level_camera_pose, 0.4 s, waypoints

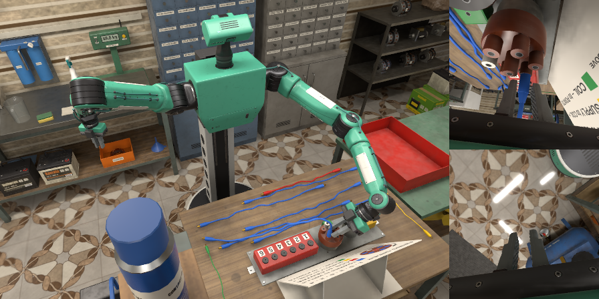R -628 888 1093, 0 100 0, 99 -1 -15, 17. L 388 999 666, -70 71 -7, 10 0 -100, 22. Base. Camera 1128, -2 65 76, 100 3 0
R343722523500600500599499485017 L597750416430571493510500400022 B500500500

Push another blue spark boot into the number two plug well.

L601743424439578487521500402022
